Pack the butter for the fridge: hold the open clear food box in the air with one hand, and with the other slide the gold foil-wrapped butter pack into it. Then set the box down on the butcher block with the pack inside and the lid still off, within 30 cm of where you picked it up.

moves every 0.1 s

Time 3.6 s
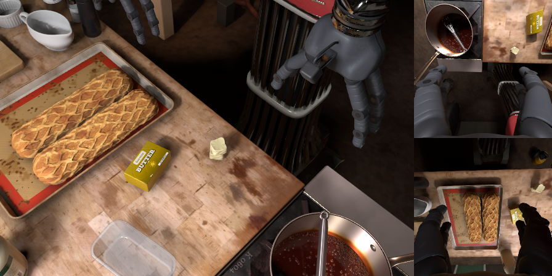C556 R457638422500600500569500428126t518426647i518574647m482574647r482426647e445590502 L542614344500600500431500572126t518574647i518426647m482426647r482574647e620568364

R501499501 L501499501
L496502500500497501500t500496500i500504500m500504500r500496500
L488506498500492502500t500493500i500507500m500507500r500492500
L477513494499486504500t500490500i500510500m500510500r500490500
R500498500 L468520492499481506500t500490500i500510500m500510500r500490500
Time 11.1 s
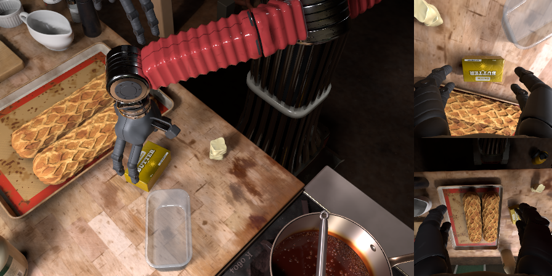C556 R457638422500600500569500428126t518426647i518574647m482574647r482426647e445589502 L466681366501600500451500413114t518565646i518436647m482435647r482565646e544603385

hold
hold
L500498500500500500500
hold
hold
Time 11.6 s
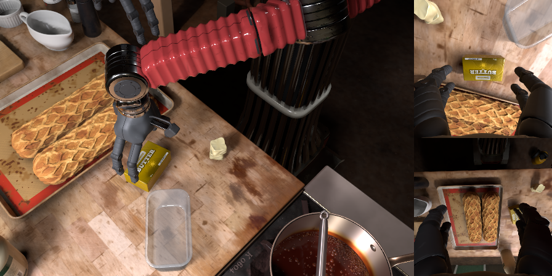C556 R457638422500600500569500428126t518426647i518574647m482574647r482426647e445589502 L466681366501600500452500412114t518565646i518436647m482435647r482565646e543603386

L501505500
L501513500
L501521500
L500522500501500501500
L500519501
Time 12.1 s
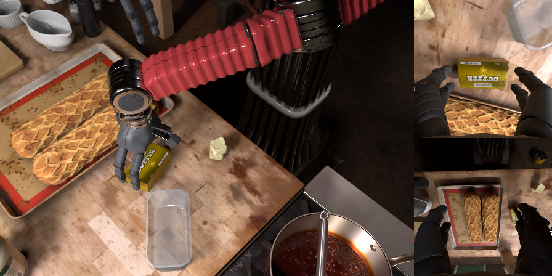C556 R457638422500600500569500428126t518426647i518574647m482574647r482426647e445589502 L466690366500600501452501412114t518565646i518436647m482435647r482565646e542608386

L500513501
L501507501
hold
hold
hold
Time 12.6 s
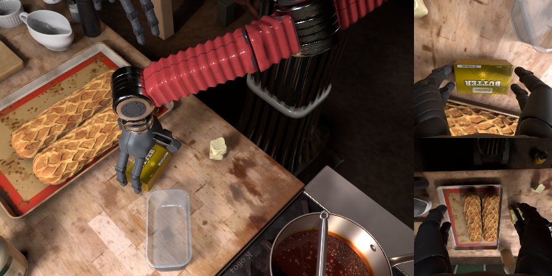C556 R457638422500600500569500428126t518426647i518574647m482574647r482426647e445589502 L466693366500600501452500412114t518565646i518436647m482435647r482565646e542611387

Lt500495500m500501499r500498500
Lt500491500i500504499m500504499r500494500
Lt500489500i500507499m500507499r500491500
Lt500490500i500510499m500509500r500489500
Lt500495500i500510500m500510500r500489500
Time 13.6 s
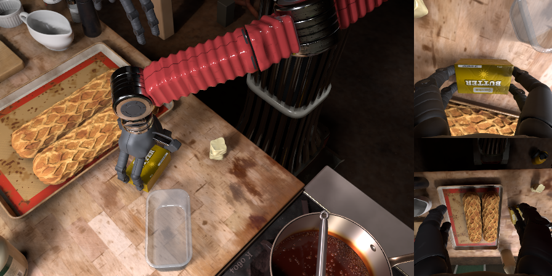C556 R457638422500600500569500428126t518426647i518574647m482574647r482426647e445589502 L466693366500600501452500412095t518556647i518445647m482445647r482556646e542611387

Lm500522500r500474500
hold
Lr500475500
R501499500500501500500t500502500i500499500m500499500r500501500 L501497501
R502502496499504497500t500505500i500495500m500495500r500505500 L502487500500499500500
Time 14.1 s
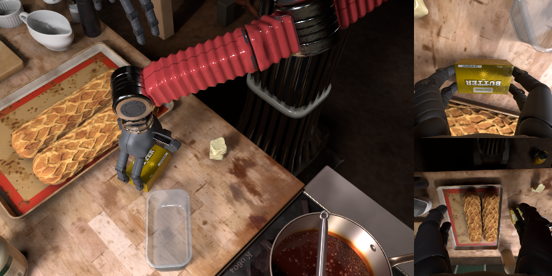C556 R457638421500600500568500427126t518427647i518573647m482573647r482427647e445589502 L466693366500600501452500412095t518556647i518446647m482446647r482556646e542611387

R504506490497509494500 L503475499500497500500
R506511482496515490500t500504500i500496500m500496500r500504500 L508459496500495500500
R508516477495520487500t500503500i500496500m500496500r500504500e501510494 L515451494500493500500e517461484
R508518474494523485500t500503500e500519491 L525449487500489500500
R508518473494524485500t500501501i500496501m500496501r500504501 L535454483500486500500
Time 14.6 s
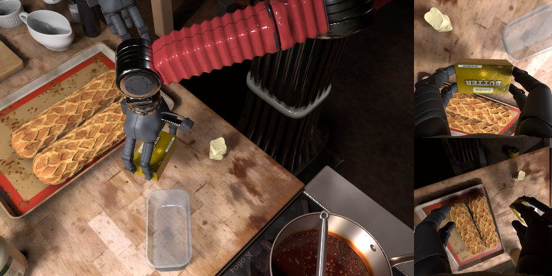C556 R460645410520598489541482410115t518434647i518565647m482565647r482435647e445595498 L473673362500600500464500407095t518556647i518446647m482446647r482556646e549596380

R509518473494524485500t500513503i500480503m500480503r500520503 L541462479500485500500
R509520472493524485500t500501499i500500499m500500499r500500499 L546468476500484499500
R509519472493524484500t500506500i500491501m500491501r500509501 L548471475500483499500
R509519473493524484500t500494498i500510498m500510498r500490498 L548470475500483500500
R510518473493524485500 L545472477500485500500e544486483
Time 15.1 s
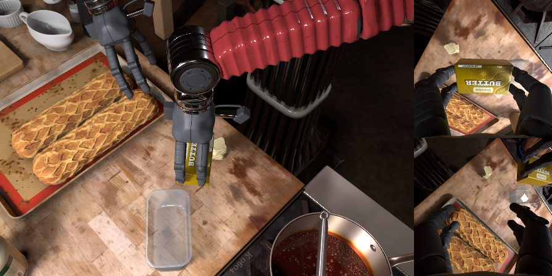C556 R465656395536587467493468406106t518438647i518560648m482560648r482440648e445608496 L496657350499600499492499400095t518556647i518446647m482446647r482556646e572580368

R510518472493524485500 L542474479500486499500e541494485
R510519472493524484500i500503499m500503499r500497499 L533480484501489499500e531497490
R509519473493524484500e502523500 L522485489500492499500
R510519474493524485500e502520501 L511492495500496499500
R510518473493524485500
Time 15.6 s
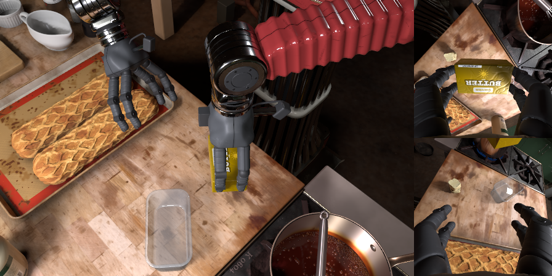C556 R469666380538572442447466423114t518435647i518565647m482565647r482435647e446620496 L508651343500600500506500400095t518556647i518446647m482446647r482556646e586577364

R512520473493524485500
R511520472493524485500
R511519473493524485500
R511520472493524485500
R511517474494522486500e512518488
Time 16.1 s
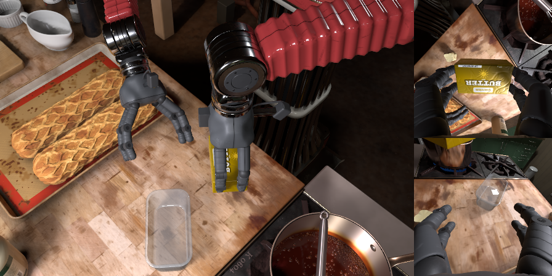C556 R474676364526555421413479456114t518435647i518565647m482565647r482435647e450630492 L508651343501600500506500400095t518556647i518446647m482446647r482556646e586577364

R511516476494521487500e515524488
R510515477494520487500
R511514477494519488500
R509513480495517489500
R507510484496514492500
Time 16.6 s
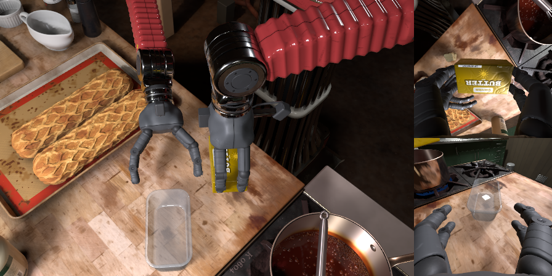C556 R478684352510544411401497488114t518435647i518565647m482565647r482435647e461646486 L508651343501600500506500400095t518556647i518446647m482446647r482556646e586577364

R503505491497510495500
R501502496
hold
hold
R501498501500500500500
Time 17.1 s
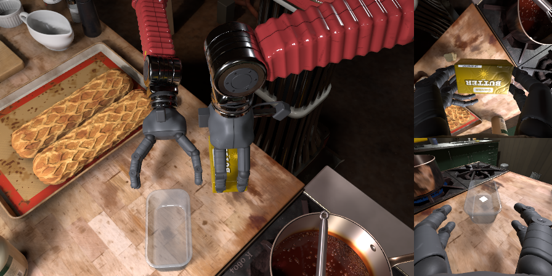C556 R478685350506542409400500494114t518435647i518565647m482565647r482435647e466653485 L508651343501600500506500400095t518556647i518446647m482446647r482556646e586577364

hold
hold
R501498501
R501499500t500503500i500499500m500499500r500501500
R501503493t500507500i500496500m500496500r500504500
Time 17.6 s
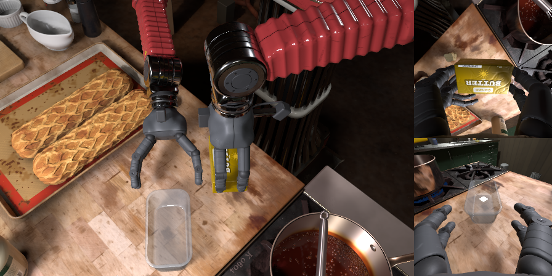C556 R478685350506542409400500494112t518437647i518564647m482564647r482436647e466653485 L508651343501600500506500400095t518556647i518446647m482446647r482556646e586577364

R502508485t500510500i500493500m500493500r500507500
R503513478t500510500i500490500m500490500r500510500
R504517475t500507500i500489500m500489500r500511500
R503515477t500505500i500489500m500489500r500511500
R502510482t500504500i500489500m500489500r500511500
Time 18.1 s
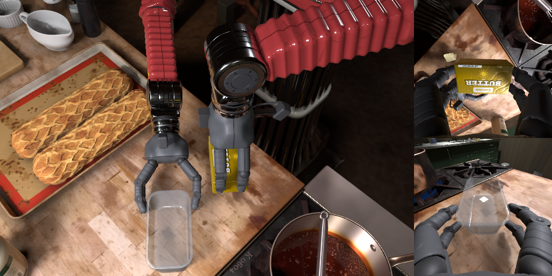C556 R479692340506542409400500494088t518448647i518552647m482551647r482449647e474649473 L508651343501600500506500400095t518556647i518446647m482446647r482556646e586577364

R501505490t500495500i500501500m500489500r500511500
Rt500498500i500496500m500497500r500503500
R500499500t500507500i500485499m500488499r500512499
R500498501t500516500i500477498m500482498r500518498
Rt500517499i500477497m500480497r500521497
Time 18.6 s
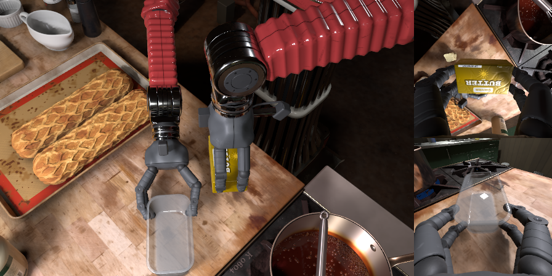C556 R479694337506542410400500494078t518451647i518545647m482536646r482462646e476647470 L508651343501600500506500400095t518556647i518446647m482446647r482556646e586577364

Rt500517499i500475497m500482497r500520497
Rt500516499i500473496m500483497r500519497
Rt500517499i500471495m500481496r500520496
Rt500517499i500469495m500479496r500522496
Rt500518499i500468494m500478495r500523495
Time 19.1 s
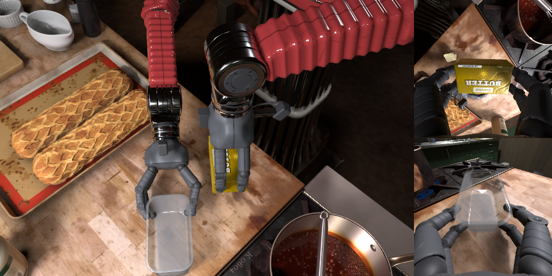C556 R479694337506542410400500494076t518453646i518545647m482537647r482463646e476647470 L508651343501600500506500400095t518556647i518446647m482446647r482556646e586577364

R501497501t500519498i500466493m500476494r500524494
R501496502t500520498i500465493m500475494r500526494
Rt500521498i500464492m500473493r500527493
R501497501t500521498m500472493r500528493
hold
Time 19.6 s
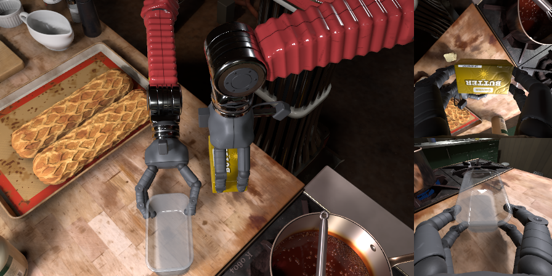C556 R479693337506542410400500494076t518453646i518545646m482537647r482463646e476647470 L508651343501600500506500400095t518556647i518446647m482446647r482556646e586577364

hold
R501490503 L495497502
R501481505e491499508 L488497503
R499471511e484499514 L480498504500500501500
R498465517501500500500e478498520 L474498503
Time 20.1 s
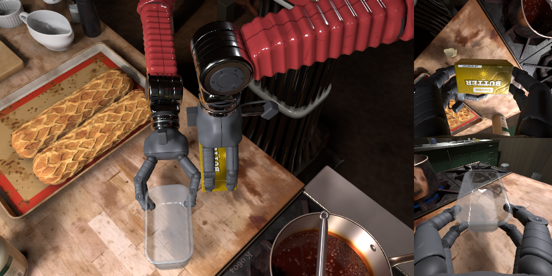C556 R479685340505542410400500494076t518454646i518545646m482537647r482463646e473647473 L502651343500600500506500400095t518556647i518446647m482446647r482556646e581578365

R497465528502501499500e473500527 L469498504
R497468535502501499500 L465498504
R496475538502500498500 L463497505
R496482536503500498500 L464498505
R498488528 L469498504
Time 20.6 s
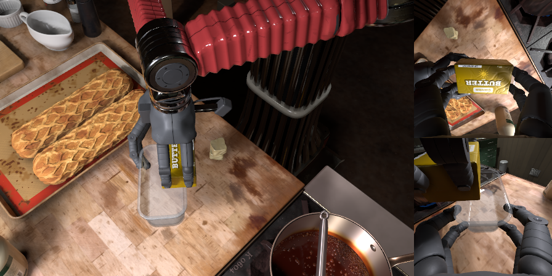C556 R477674355505546411400502495076t518454646i518545646m482537647r482463646e460647488 L486651345500600500506500400095t518556647i518446647m482446647r482556646e563584372

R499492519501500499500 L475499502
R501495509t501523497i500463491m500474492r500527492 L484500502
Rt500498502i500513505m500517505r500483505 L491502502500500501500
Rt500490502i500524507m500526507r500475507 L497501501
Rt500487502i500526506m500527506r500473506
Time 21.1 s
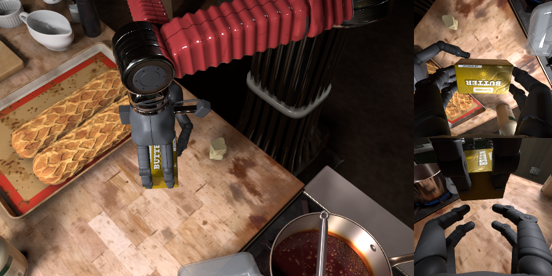C556 R477672360506547412400503495039t518469646i518524645m482524645r482476645e458647492 L477652346500600501506501400095t518556647i518446647m482446647r482556646e553589378

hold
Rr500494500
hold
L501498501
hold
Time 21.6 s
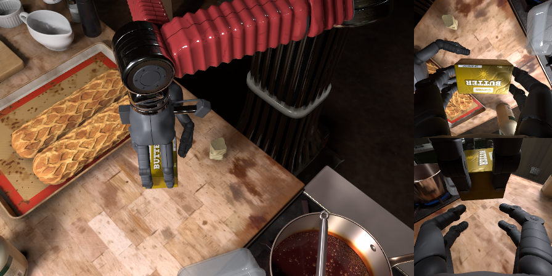C556 R477672360506547412400503495060t518462647i518538647m482538647r482462647e458647492 L477652346499600500506501400095t518556647i518446647m482446647r482556646e553589378

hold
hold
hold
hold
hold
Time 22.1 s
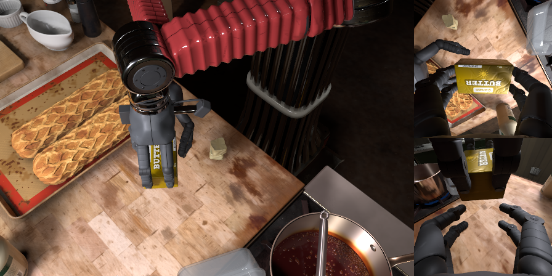C556 R477672360506547412400503495060t518462647i518538647m482538647r482462647e458647492 L477652346499600500506500400095t518556647i518446647m482446647r482556646e553589378

hold
R498497509t500498500i500503500m500503500r500498500 L512498500
R495495519t500494500i500506500m500506500r500494500 L524501500
R492490530499498501500t500491500i500509500m500509500r500491500 L538507499
R490485537498495501500t500489500i500511500m500511500r500489500 L546515500
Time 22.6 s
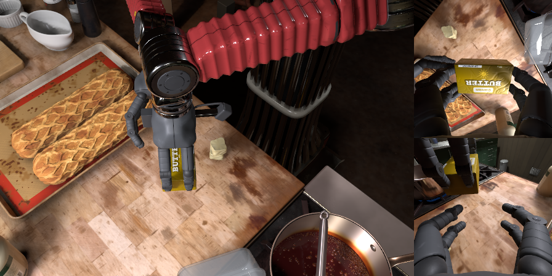C556 R474670368507546412400502494073t518455647i518544647m482544647r482456647e455647499 L488655345499600500506500400095t518556647i518446647m482446647r482556646e563585372

R489480537497493501500t500489500i500512500m500512500r500488500e477482537 L547525500
R490477532497492501500t500489500i500512500m500512500r500488500 L544534500
R493479524497492501500t500489500i500512500m500511500r500488500 L540540500
R495485517498494501500t500490500i500510500m500510500r500490500 L535543500
R499491508499496501500 L523542501e517524489
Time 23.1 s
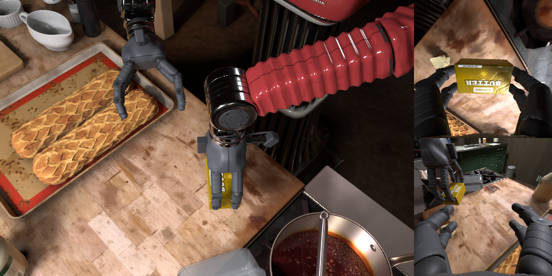C556 R470661381516542411402500482108t518438647i518562647m482561647r482438647e446639514 L508675345499600500506500400095t518556647i518446647m482446647r482556646e583587361

L514541501
L507537500
R500499501 L504530500
L503523501
L502514501
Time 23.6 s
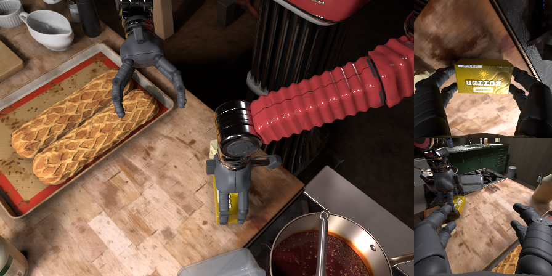C556 R470661381517542411402500481111t518436647i518563647m482563647r482437647e445637514 L511692345499600501507501400095t518556647i518446647m482446647r482556646e585598359

L500505501
hold
hold
hold
L501498500t500491501i500516501m500516501r500480501
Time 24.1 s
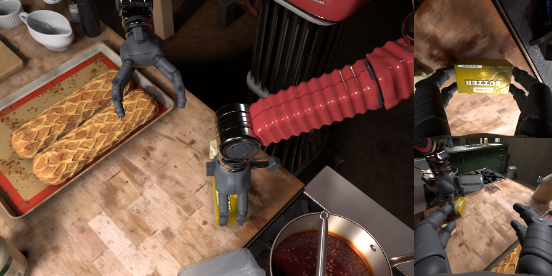C556 R470661381517542411402500481111t518436647i518563647m482563647r482437647e445637514 L511693345499600500506500400095t518556647i518446647m482446647r482556646e584599359

Lt500497501i500505501m500505501r500493501
Lt500501500i500499500m500499500r500501500
hold
L501499501t500501500r500501500
Lt500501500i500499500m500499500r500501500
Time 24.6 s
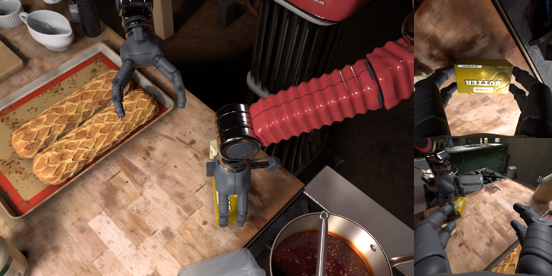C556 R470661381517542411402500481111t518436647i518563647m482563647r482437647e445637514 L511693345499600500506500400099t518558647i518443647m482444647r482558646e584599359

Lt500503500i500498500m500498500r500503500
Lt500503500i500496500m500496500r500504500
Li500497500r500503500
Lr500501500
L501496501t500500499i500499500
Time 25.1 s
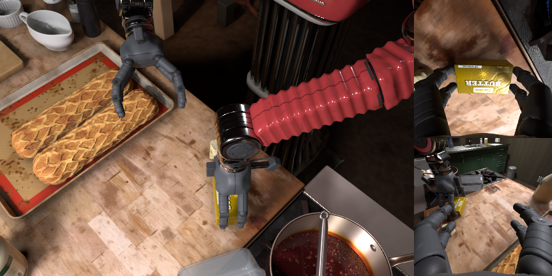C556 R470661381517542411402500481111t518436647i518563647m482563647r482437647e445637514 L511693345499600500506500400105t518562647i518440647m482440647r482562647e584599359

L501487500m500499500
L500476499
L499463497
L499456493500499500500
L499458479500496501500
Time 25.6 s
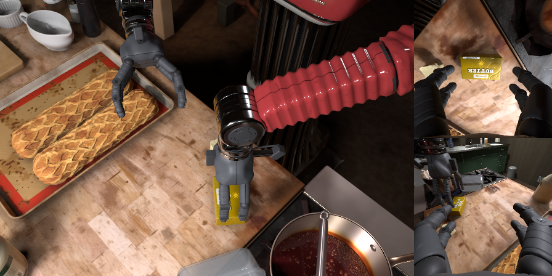C556 R470661381517542411402500481111t518436647i518563647m482563647r482437647e445637514 L510680343499600500507500400106t518561647i518440647m482439647r482562647e586593359

L499465463501494502500
L500480451501491503500
L500490445501489504500
L501496448501490505500
L501496452501491505500
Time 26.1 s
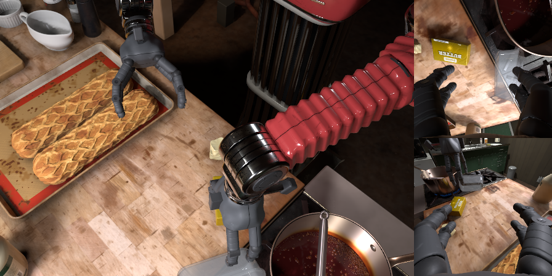C556 R470661381517542411402500481111t518436647i518563647m482563647r482437647e445638514 L510671317492600503523504403106t518561647i518440647m482439647r482562647e583596360

L501497462501492503500
L500497472500494502500
L500498484
L501498494499499501500
hold
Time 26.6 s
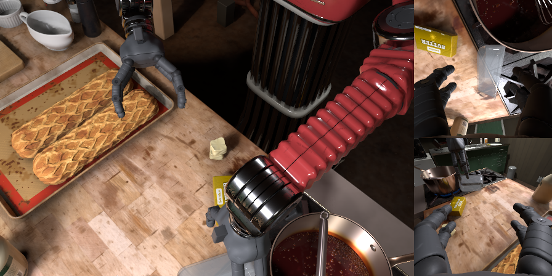C556 R470661381517542411402500481111t518436647i518563647m482563647r482437647e445638514 L510670307489599503530506405106t518561646i518440647m482439647r482562647e574602363

L501498500
hold
hold
L500506501t500498500r500499500
L499514502t500495500i500503500m500504500r500495500
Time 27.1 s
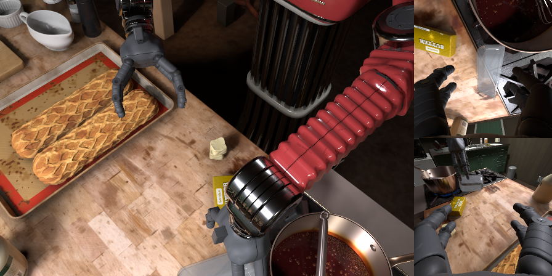C556 R470661381517542411402500481111t518436647i518563647m482563647r482437647e445637514 L509672307489599502530505405105t518560646i518440647m482439647r482561647e574602363

L498522502t500492500i500507500m500507500r500492500
L497523501t500490500i500510500m500510500r500490500
L498525501t500497500i500501500m500501500r500498500
L498523502t500499501i500505501m500506501r500493501
L498519501t500505500i500500499m500501500r500498500
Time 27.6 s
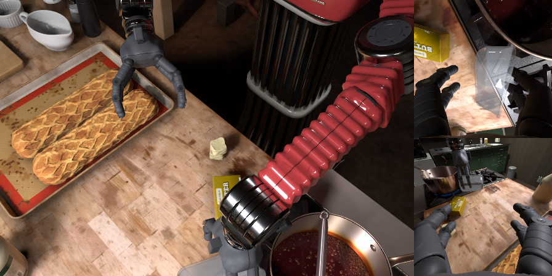C556 R470661381517542411402500481111t518436647i518563647m482563647r482437647e445637514 L508685308489599502530506405090t518553647i518447647m482448647r482551647e571610364

L499515501500499500500t500501500i500503500m500504500r500495500
L499508501t500496499i500503499m500503499
Lt500494500i500503500
Lt500499500i500501500m500501500r500498500
L501498501t500494500i500509500m500509500r500490500
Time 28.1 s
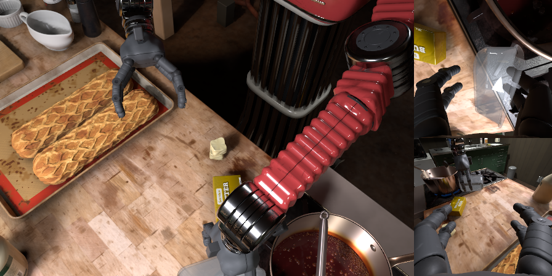C556 R470661381517542411402500481111t518436647i518563647m482563647r482437647e445637514 L507688308489599503531506405084t518551647i518451647m482451647r482547647e568614366

Lt500499500i500502500m500502500r500499500
Lt500496500i500504500m500504500r500497500
Lt500495500i500504500m500505500r500497500
Lt500492500i500508500m500508500r500492500
Lt500490500i500511500m500511500r500489500
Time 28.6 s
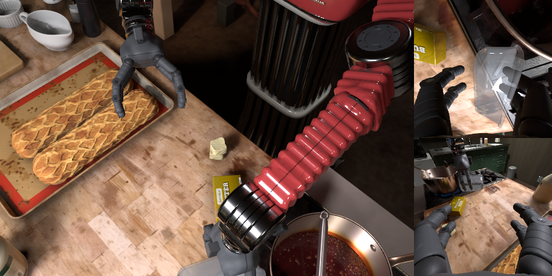C556 R470661381517542411402500481111t518436647i518563647m482563647r482437647e445637514 L507688308489599502531506405066t518541647i518460647m482461647r482539647e569614366

Lt500489500i500511500m500511500r500488500
Lt500489500i500512500m500512500r500488500
Lt500489500i500512500m500512500r500488500
Lt500489500i500512500m500512500r500488500
Lt500489500i500512500m500512500r500488500
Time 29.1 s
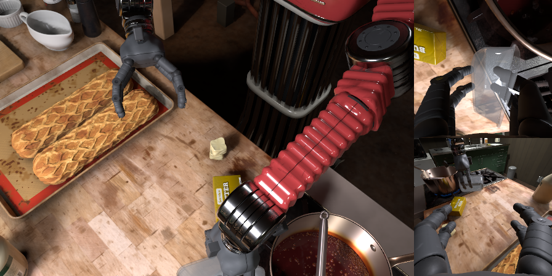C556 R470661381517542411402500481111t518436647i518563647m482563647r482437647e445637514 L507688308489599502531506405031t518524647i518477647m482478647r482522647e569614366

Lt500489500i500506500m500505500r500494500
Lt500495500i500506500m500500499r500501500
Lt500499500i500503499m500504499r500497499
Lt500498498i500507497m500509497r500491497
Lt500493497i500512495m500515495r500485495
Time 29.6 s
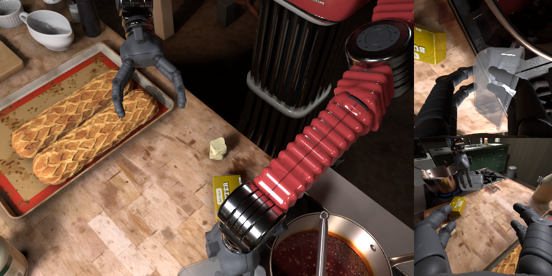C556 R470661381517542411402500481111t518436647i518563647m482563647r482437647e445637514 L507688308489599503531506405014t518516646i518486646m482484646r482514646e569614366

Lt500491496i500514494m500516494r500485494
Lt500494498i500511496
Li500511495m500514494r500494498
Lt500499500i500508497r500497500
hold
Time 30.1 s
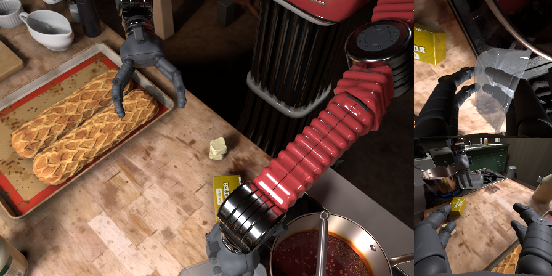C556 R470661381517542411402500481111t518436647i518563647m482563647r482437647e445637514 L507688308489599503531506405004t518510644i518490644m482487645r482507643e568614366

Lr500497500
L500497501
L497490506
L494482511t500499500
L491476514500502501500i500507497m500511495r500497499
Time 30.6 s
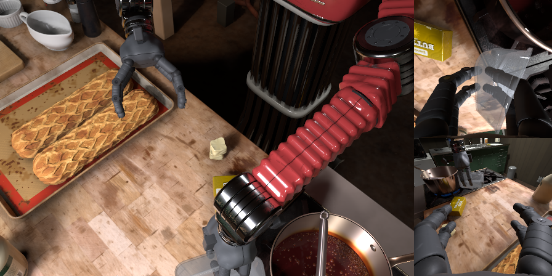C556 R470661381517542411402500481111t518436647i518563647m482563647r482437647e445637514 L506684310489599502530506405004t518510644i518491644m482488645r482508643e570610364

L490475516499505502500
L490476517498510503500i500506497
L492478517497515504500t500499500m500510496r500498500
Re500500499 L494482516496520506500t500500501e520482493
L495484515495523507500t500501500
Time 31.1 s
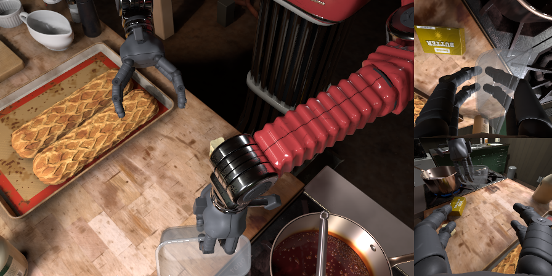C556 R470661381517542411402500481111t518436647i518563647m482563647r482437647e445637514 L501674318483598501506502400004t518511644i518491644m482488645r482508644e578601361

L496486514495523507500i500505497m500509496r500498500
L495486514495523508500t500501500i500504498m500507496r500499500
L494486515495523508500m500509496
L494487516494523508500t500498500i500506497m500511495r500496499
L494489516493523508500i500507497
